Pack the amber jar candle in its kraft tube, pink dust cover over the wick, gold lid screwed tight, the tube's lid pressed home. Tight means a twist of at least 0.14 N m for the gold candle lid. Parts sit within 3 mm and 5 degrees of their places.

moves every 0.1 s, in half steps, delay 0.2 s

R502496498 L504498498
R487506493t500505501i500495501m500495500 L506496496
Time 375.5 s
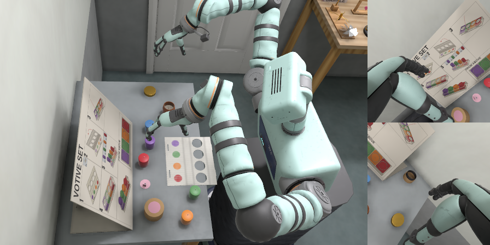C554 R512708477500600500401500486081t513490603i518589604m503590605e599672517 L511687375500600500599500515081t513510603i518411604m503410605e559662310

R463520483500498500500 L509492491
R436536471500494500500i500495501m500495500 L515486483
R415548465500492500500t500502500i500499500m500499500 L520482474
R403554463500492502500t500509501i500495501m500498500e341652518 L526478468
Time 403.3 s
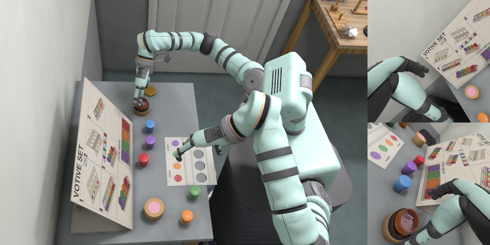C554 R488745456498600495476495403081t513490603i520588605m505589606e552725515 L530672353500600500599500515081t513510603i518411604m503410605e579658292

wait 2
R507492517t500510501i500495501m500495500
R513490539502500500500i500489501m500490500
R519500563504500498500m500489500
R522516581504500498500i500499500m500501500
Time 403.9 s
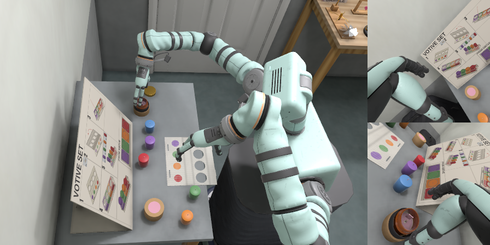C554 R489744458498600495476495403079t513495604i520585606m505587606e554724517 L530672352500600500599500514081t513510603i518411604m503410605e579658292

R524528582504500498500t500508501i500502500m500499500
R522532575506500500500t499502500i500498499m500497499
R516532553t500505501i500499500m500496500
R512528531t500507500i500498500m500496500
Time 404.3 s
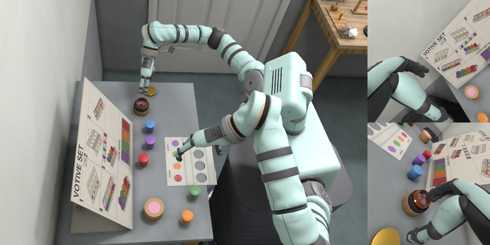C554 R493749475500600498476498403066t513503605i520581606m505582606e564722523 L530672353500600500599500514081t513510603i518411604m503410605e579658292

R507514513502500498500t500498500i500499500m500499500
hold
hold
hold
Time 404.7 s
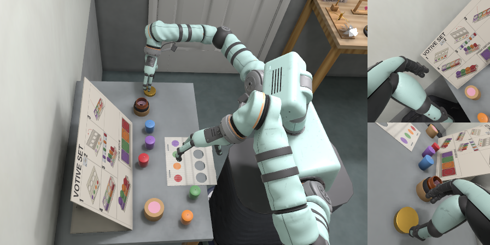C554 R495754482500600499476499403059t513506605i520577606m505577605e567723524 L530672353500600500599500515081t513510603i518411604m503410605e579658292

R502524498
R502550498502500502500
R504554498e499546492
R504546498t500501500i500499500m500497500e499540492
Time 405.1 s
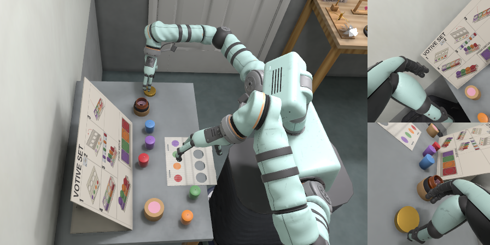C554 R495758481500600500476500403063t513502605i520577606m505577605e567726524 L530672352500600500599500515081t513510603i518411604m503410605e579658292

R502526498t500507500i500494500m500492500
R502508498t500511500i500490500m500488500
Rt500510500i500490500m500488500
Rt500510500i500490500m500493500
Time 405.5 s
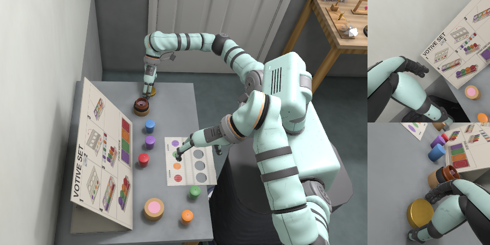C554 R495767481500600500476500403055t513505605i520574606m505572605e568732523 L530672353500600500599500515081t513510603i518411604m503410605e579658292

Rt500501500i500500499m500499500
Rt501510499i500498499m500497499
R502492500t501518497i499495499m500493498
R502470498500498500500t501520496i499492499m500491497
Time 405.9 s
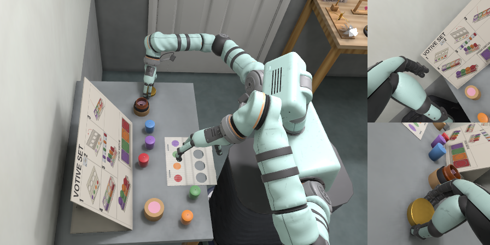C554 R495767481500600500476500403046t513509605i520568606m505567606e568732523 L530672353500600500599500515081t513510603i518411604m503410605e579658292

R501442490500496500500t501521496i499488499m500488497
R495418466500490500500m500487497
R487406441500482500500
R479416415500478500500
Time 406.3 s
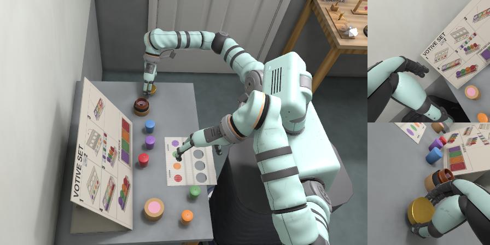C554 R494759480500600500479500402043t513512604i520568605m505567605e564726523 L530672353500600500599500515081t513510603i518411604m503410605e579658292

R476440402500478500500
R481470415500484500500
R487494441498492500500
R496500470498496500500
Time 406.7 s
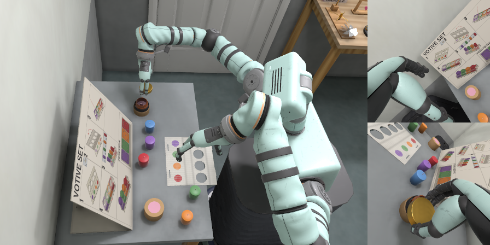C554 R490744462500600501494501400043t513511605i520567605m505566605e549722514 L530672352500600500599500515081t513510603i518411604m503410605e579658292

R501498490
hold
hold
R500522502
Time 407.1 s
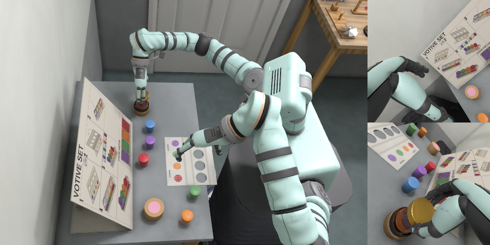C554 R488744456501600500497500400043t513511605i520567605m505566605e547724512 L530672353500600500599500514081t513510603i518411604m503410605e579658292

R498544502
R500542500
R502528500
R504514500500500502500
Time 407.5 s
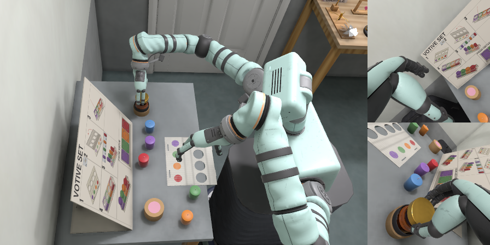C554 R488751456501600500497500400043t513511605i520567605m505566605e548728512 L530672352500600500599500515081t513510603i518411604m503410605e579658292

hold
hold
hold
R502498500
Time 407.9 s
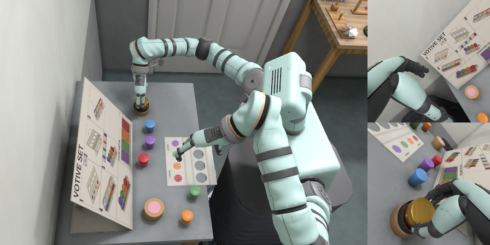C554 R488754456500600500497500400043t513511605i520567605m505566605e548729512 L530672353500600500599500515081t513510603i518411604m503410605e579658292

R502502500
R502506498500508500500
R502508500500524500500
R502508500500546500500
R502506502502566500500
R502504502502580498500
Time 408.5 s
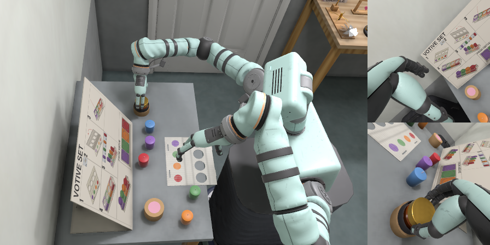C554 R488755456500600500484500401043t512510604i520567605m505565605e552729514 L530672352500600500599500514081t513510603i518411604m503410605e579658292

R502504502500588500500
R502504500500592500500
R502504500500594500500
R502502500500594500500
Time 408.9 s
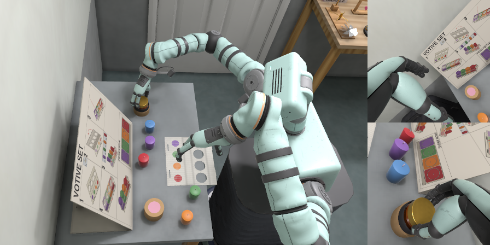C554 R488755457500600501430501428043t512510604i520566605m505565605e559722520 L530672352500600500599500515081t513510603i518411604m503410605e579658292

R504504500500594500500
R504504498500596500500
R502504498500596500500
R502504498500596500500
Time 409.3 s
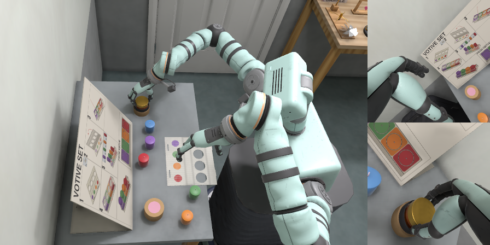C554 R488755457501600500400501490043t512510604i520566605m505565605e554717518 L530672352500600500599500515081t513510603i518411604m503410605e579658292

R502504498500596500500
R502504498502590500500
R502504496502584500500
R494488480496570502500t504522496i499491499m500489498
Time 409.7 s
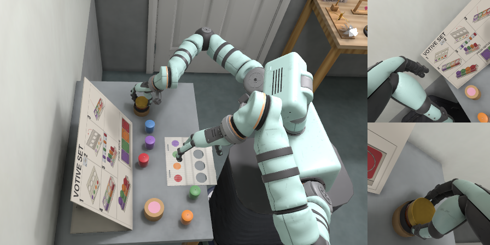C554 R488755456500600499419501558043t512510604i520566605m505565605e542715508 L530672352500600500599500515081t513510603i518411604m503410605e579658292

R494488470494550504500
R504510506504536500500
R510512527506522496500
hold
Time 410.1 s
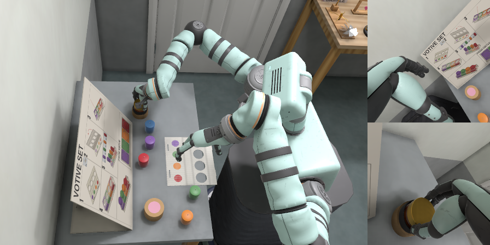C554 R487755453498600498452501588043t514510604i520567605m505565605e535687494 L530672352500600500599500515081t513510603i518411604m503410605e579658292

R503506510
Rt499522496i499490498
R500498502500500500500t499521497i499491499m500491498
R502500502t499510499i500496500m500496499
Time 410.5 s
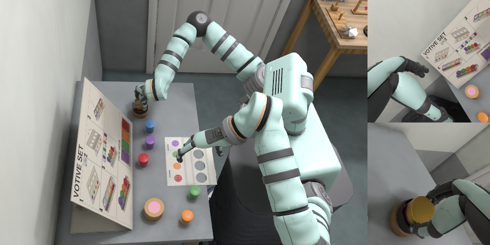C554 R488755456500600500458500591043t515510604i520567605m505564605e535685494 L530672352500600500599500515081t513510603i518411604m503410605e579658292

R504504504t501500500i500501500m500499500e497490488
Rt501499500i500501500m500501500e499484488
Rt501499500i500502500m500502500
R502498502t500499500i500503500m500503500
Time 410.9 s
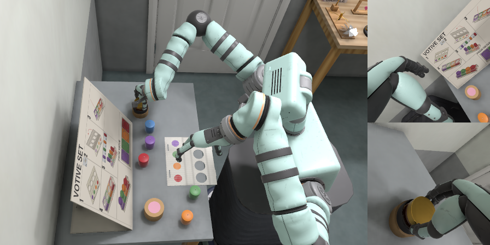C554 R488756456499600499458500591045t515508604i520567605m505565605e536682493 L530672352500600500599500514081t513510603i518411604m503410605e579658292

Rt500498500i500504500m500504500
R502488500502486500500t499494500i500506500m500508500
R502478500502462498500t498495500m500507500
R502474500500438498500t498498500
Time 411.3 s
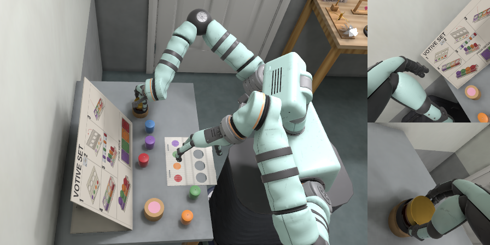C554 R488756456500600500457500590051t515506604i520571605m505568605e536682493 L530672352500600500599500514081t513510603i518411604m503410605e579658292

R502472502500416500500t498501500i499500500m500499500
R502478502500404500500t499507500i500494500m500493500
R502488502498400500500t499512500i500488500m500488500
R502496500498400500500t500512500i500489500m500488500
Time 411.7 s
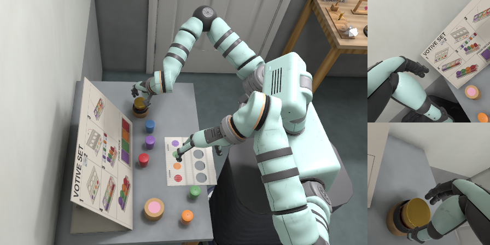C554 R488751456501600501418500557058t513503605i520574605m505573605e546686507 L530672352500600500599500514081t513510603i518411604m503410605e579658292

R500498500498400500500t500511500i500489500m500495500
R500498500498400500500t500509500i500495500m500495500
R502498500498400500500t500503500i500496500
R502498500498402500500i500499500m500499500
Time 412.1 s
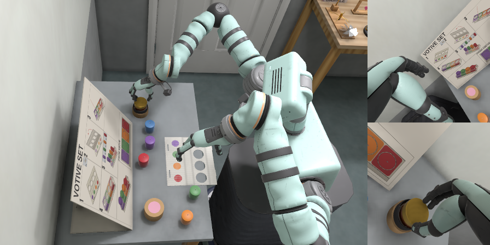C554 R488750456501600501401502485032t513516605i520561606m505562605e558690517 L530672352500600500599500515081t513510603i518411604m503410605e579658292

R498498500498402500500t500505499i500496499m500497499
R498498498498400500500t500502500i500499500m500499500
R500498498498400500500t500505499i500497499m500497499e456514477
R502496498498412500500t500499500i500501500m500500501
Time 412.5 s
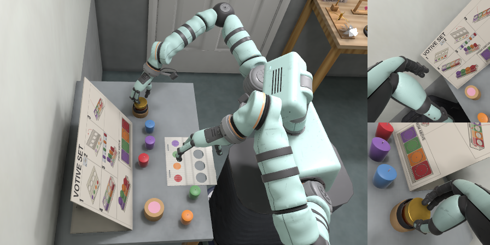C554 R488751457501600502438502422025t513520604i520557605m505558605e558692517 L530672353500600500599500515081t513510603i518411604m503410605e579658292

R502494496498430500500t500499500
R504496498498456500500
R504498498500480500500
hold
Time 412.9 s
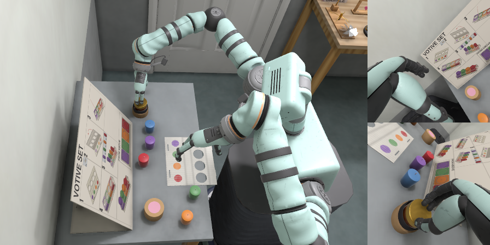C554 R488750456500600500493500400024t513521604i520557605m505558606e550695513 L530672352500600500599500515081t513510603i518411604m503410605e579658292

hold
hold
R500496494
R497496490
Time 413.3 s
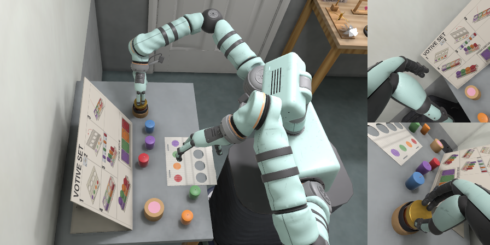C554 R488751456500600500497500400024t513521604i520558605m505558606e550695512 L530672353500600500599500515081t513510603i518411604m503410605e579658292

hold
hold
hold
R502500498
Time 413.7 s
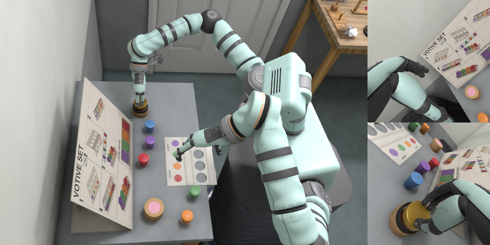C554 R487751455501600500497500400024t513521604i520558605m505558606e549695512 L530672352500600500599500515081t513510603i518411604m503410605e579658292

R502506498
R502510498
R502510498
R502514500500510500500m500501500
R502516500500526500500
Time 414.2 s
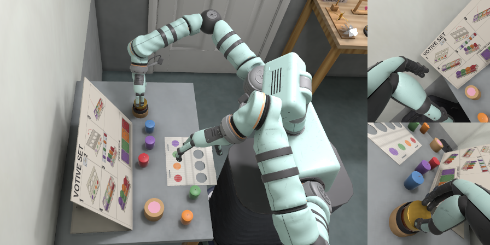C554 R487751455500600500497500400024t513520604i520558605m505557605e548695512 L530672352500600500599500515081t513510603i518411604m503410605e579658292

R502518502502544498500
R500520502500564498500t501501501i500502501m501502501
R502520502500580500500m500501501
R502522504500588500500t501505499i500500501m500499500
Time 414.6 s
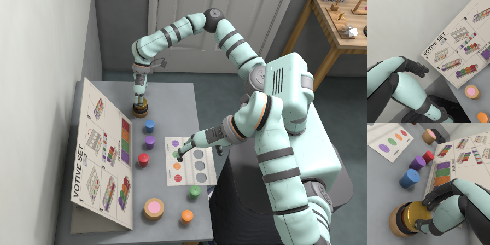C554 R487752455500600501472501404025t512519604i520557605m505557605e553694515 L530672352500600500599500515081t513510603i518411604m503410605e579658292

R504522502500592498500t502510498i500497500m500497499
R504522502500592498500t502507499i500498500
R502520502500594500500t502504500i500499500m500499500
R502520504500594500500t501501500i500501500
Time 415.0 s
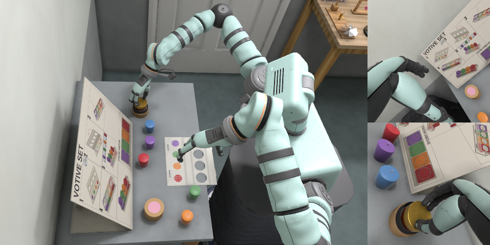C554 R487752454501600501419501442020t511523604i520556605m505556604e558691516 L530672352500600500599500515081t513510603i518411604m503410605e579658292

R502520502500596500500t502499501i500501501m500502501
R502520502502596500500
R502520502502594498500t501497501
R502520502500594498500
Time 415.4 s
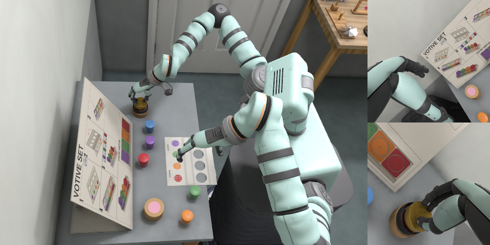C554 R487752455500600500400500509018t511525603i520557605m505555604e550690511 L530672352500600500599500515081t513510603i518411604m503410605e579658292

R504520500502592498500i500501501
R504520500502586498500m500502501
R504520500502572498500
R504520500500556498500t502496501
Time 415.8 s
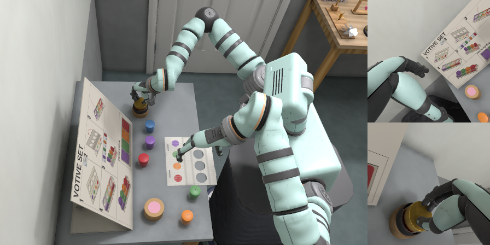C554 R487752455500600500429500570018t511525603i520557605m505556605e539686499 L530672352500600500599500515081t513510603i518411604m503410605e579658292

R504520500500536498500
R504520500500516496500
hold
hold
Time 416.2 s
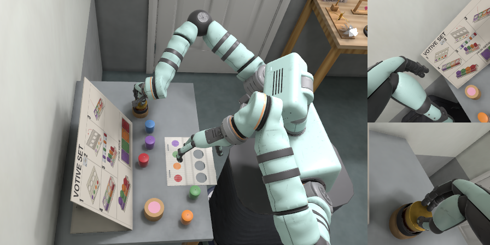C554 R487752455499600501457498590018t512526603i520557605m505557605e535684492 L530672352500600500599500515081t513510603i518411604m503410605e579658292

R502496502
R504492500t501494501i500501500m500502500
R504482500t500495501i500502500m500503500
R506470500498496500500t500496500i500503500m500504500
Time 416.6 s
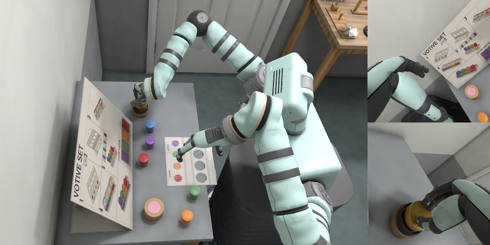C554 R487751455500600501458499591022t513523604i520558606m505557605e535683492 L530672352500600500599500515081t513510603i518411604m503410605e579658292

R506472500498478500500t500497500i500503500
R504486502498454498500
R500498502498428498500
R500502502498410500500t500502500i500497500m500497500
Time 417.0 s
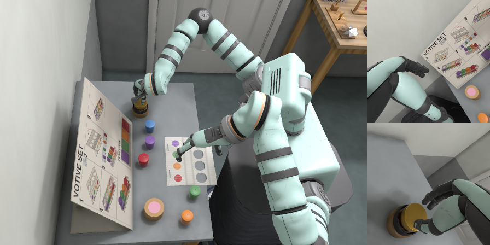C554 R487747455501600500447501585030t512518604i520560605m505561605e539683497 L530671352500600500599500515081t513510603i518411604m503410605e579658292

R502502502498402500500t501505499m500497499e555526566
R504502500498400500500t500502500i500498500m500498500
R504500500496400502500t500505499i499497499m500498499
R502502500496400502500t501510498i499495499m500495499
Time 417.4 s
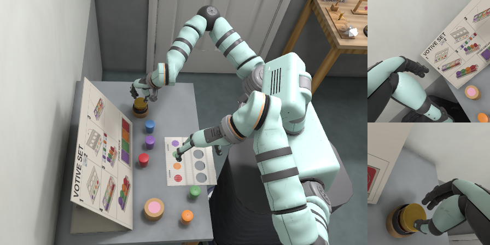C554 R487748455502600500406502533025t513521604i520558605m505559605e550689511 L530672353500600500599500514081t513510603i518411604m503410605e579657292

R500502500498400502500t500499500i500501500m500499500
R500502500498400500500t500496501i500502501m500501501
R500502500496400500500
R500502500496402502500i500501500
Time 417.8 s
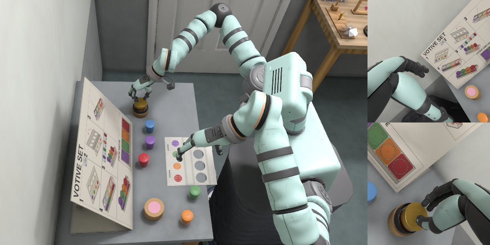C554 R488749455502600501409502460019t513525603i520556605m505556605e559691517 L530672353500600500599500515081t513510603i518411604m503410605e579658292

R500500500496402502500
R502500498496404500500
R502500496498418500500e454518472
R502498496498438502500
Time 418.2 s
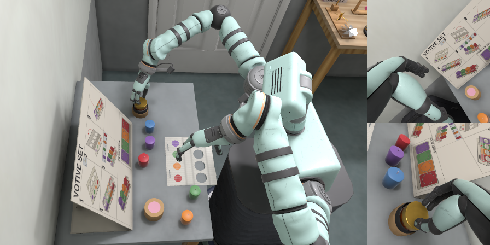C554 R487750455502600500460500408025t513521604i520558605m505558605e554695515 L530672353500600500599500515081t513510603i518411604m503410605e579658292

R504496498498466502500
R504498500500490500500
hold
hold
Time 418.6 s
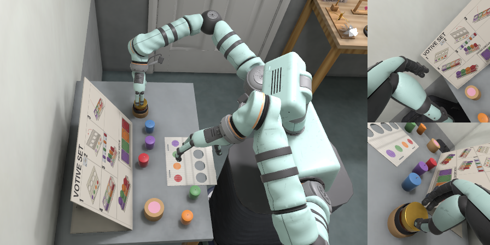C554 R487750455501600498497498400025t513521604i520558605m505558605e549697513 L530672352500600500599500514081t513510603i518411604m503410605e579658292

R502498498
R502504498
R502508498
R502510498
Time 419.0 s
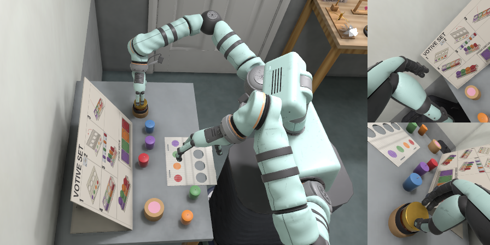C554 R487750455501600499497499400025t513521604i520558605m505558605e549697512 L530672352500600500599500515081t513510603i518411604m503410605e579658292

R502510498500502500500
R504512498502516500500
R502518498502534500500
R502522500500554498500
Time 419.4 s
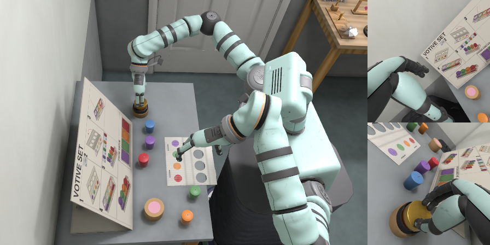C554 R487752455501600499494499400025t512520604i520558605m505558605e549697513 L530672352500600500599500515081t513510603i518411604m503410605e579657292

R502524502500572498500t501502500
R502528504500584498500
R502528504500590498500
R504528502500592496500t502506500i500499500m500498500
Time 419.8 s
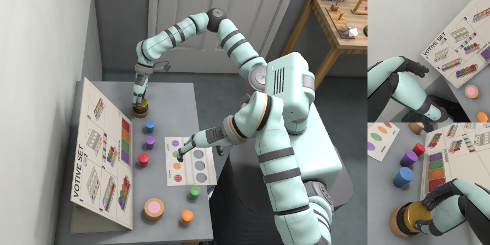C554 R487752454501600500451501413026t511519604i520558605m505558605e556694516 L531672352500600500599500515081t513510603i518411604m503410605e579658292

R504530502500594496500t503511498i500496499m500496499
R504530502500596498500t504516497i499494499m500493498
R504530502500596498500
R502528502500594498500t505513497
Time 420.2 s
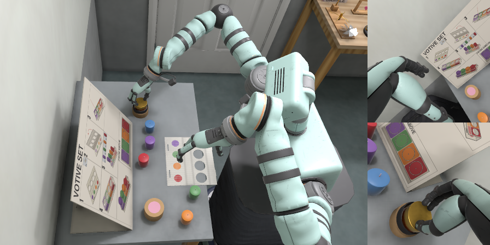C554 R487752455502600500406502465025t509520604i520558604m505556604e556692516 L530672352500600500599500515081t513510603i518411604m503410605e579658292

R500528502502594498500t504507499i499494500m500500501
R504526506502596496500t501499501i500498501m500502501
R509526507502596494500t501495502i500502502m500504502
R507528508502590494500t501493502i500504502m500504502
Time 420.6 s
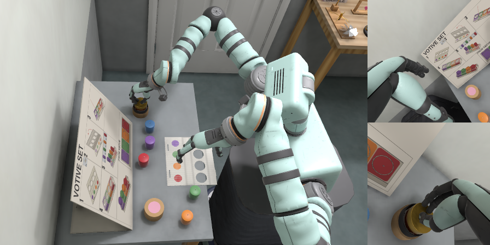C554 R487753454500600498406500534006t512533601i520552603m505551603e546691508 L530672351500600500599500515081t513510603i518411604m503410605e579658292

R506528506502580496500t501491502m500504502
R506530506502564496500i500506502
R504530504502546494500t501491503
R504530506500526496500
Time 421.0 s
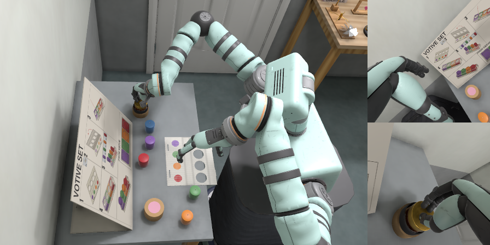C554 R487753454499600499444501583008t511531601i520551603m505554603e536688496 L531672352500600500599500515081t513510603i518411604m503410605e579658292

R504530506500510496500m500503502
Rt502491503i501507503
hold
R498500504500500500500
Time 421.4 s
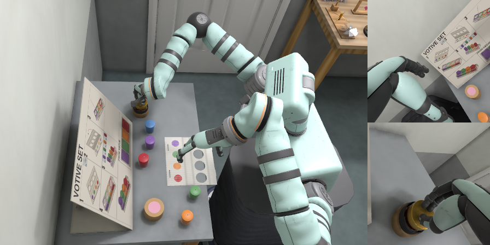C554 R487753454500600499457501590010t511530602i519551603m505555603e535687494 L531672352500600500599500515081t513510603i518411604m503410605e579658292

R500498504500502498500t501490503m500504503e502486494
R504494504t501491502i500508502m500504502e501484492
R508482501t501493501i500508501m500505501e504484496
R506472502500496500500e506490504
